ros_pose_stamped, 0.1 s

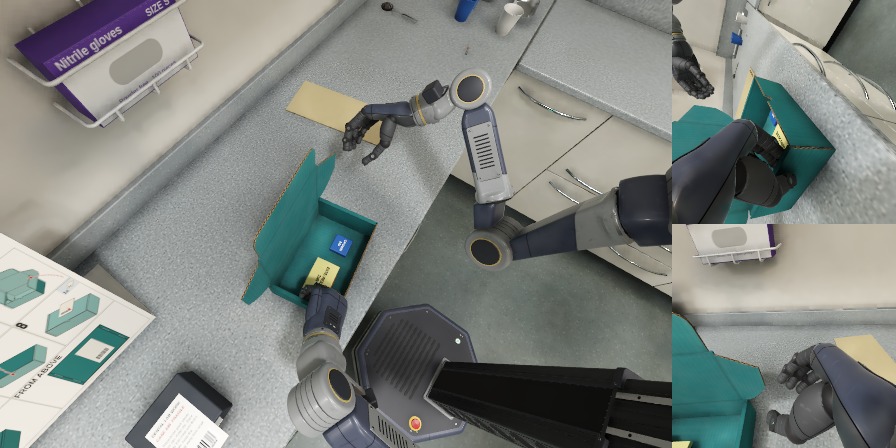R 546 -147 177, 7 66 -74, 99 -12 -2, 35, tips 15 22 124, 21 72 125, 4 72 125, -12 73 122, -27 75 109. L 431 149 58, 47 4 -88, -9 100 0, 3, tips 16 -38 124, 20 -56 125, 5 -55 125, -13 -54 122, -28 -52 109. Base. Camera 375 218 694, 19 -36 -91, -80 -59 6
right_pose: {position: {x: 0.5463, y: -0.1470, z: 0.1768}, orientation: {x: -0.701, y: -0.618, z: -0.262, w: 0.243}}
right_gripper: {position: 0.0352}
right_thumb: {thumb_x: 0.0151, thumb_y: 0.0217, thumb_z: 0.1240}
right_index: {index_x: 0.0208, index_y: 0.0718, index_z: 0.1250}
right_middle: {middle_x: 0.0044, middle_y: 0.0720, middle_z: 0.1249}
right_ring: {ring_x: -0.0122, ring_y: 0.0727, ring_z: 0.1216}
right_little: {little_x: -0.0272, little_y: 0.0747, little_z: 0.1095}
left_pose: {position: {x: 0.4312, y: 0.1491, z: 0.0579}, orientation: {x: -0.045, y: 0.969, z: 0.011, w: 0.241}}
left_gripper: {position: 0.0029}
left_thumb: {thumb_x: 0.0157, thumb_y: -0.0380, thumb_z: 0.1236}
left_index: {index_x: 0.0196, index_y: -0.0562, index_z: 0.1252}
left_middle: {middle_x: 0.0046, middle_y: -0.0554, middle_z: 0.1252}
left_ring: {ring_x: -0.0128, ring_y: -0.0542, ring_z: 0.1216}
left_little: {little_x: -0.0276, little_y: -0.0522, little_z: 0.1094}
base: {forward: 0.0000, left: 0.0000, turn_left: 0.000}

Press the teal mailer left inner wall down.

right_gripper: {position: 0.0354}
right_thumb: {thumb_x: 0.0152, thumb_y: 0.0211, thumb_z: 0.1238}
right_index: {index_x: 0.0208, index_y: 0.0716, index_z: 0.1249}
right_middle: {middle_x: 0.0044, middle_y: 0.0721, middle_z: 0.1249}
right_little: {little_x: -0.0272, little_y: 0.0746, little_z: 0.1095}
left_pose: {position: {x: 0.4333, y: 0.1510, z: 0.0575}, orientation: {x: -0.037, y: 0.970, z: 0.009, w: 0.241}}
left_gripper: {position: 0.0000}
left_thumb: {thumb_x: 0.0217, thumb_y: -0.0794, thumb_z: 0.0983}
left_index: {index_x: 0.0194, index_y: -0.0326, index_z: 0.1136}
left_middle: {middle_x: 0.0050, middle_y: -0.0417, middle_z: 0.1182}
left_ring: {ring_x: -0.0118, ring_y: -0.0477, ring_z: 0.1189}
left_little: {little_x: -0.0276, little_y: -0.0521, little_z: 0.1094}
base: {forward: 0.0000, left: 0.0001, turn_left: 0.000}
